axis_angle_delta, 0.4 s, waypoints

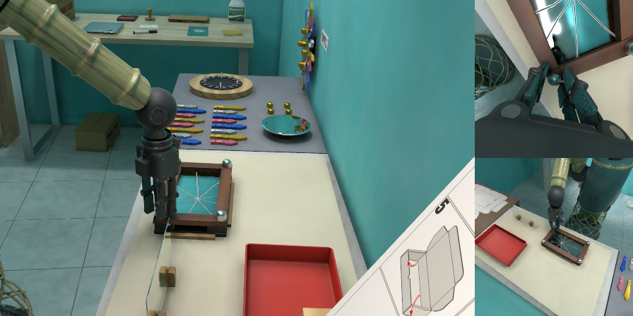R 696 -131 81, 1 0 -100, 75 -66 0, 28. Base. Camera 866 -1093 694, 0 89 -45, 100 2 3

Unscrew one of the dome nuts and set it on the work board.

position: 0.0 -0.1 -0.1; rotation: -0.01 0.00 1.00 47.3; gripper: 1.6
base: 0.0 0.0 0.0
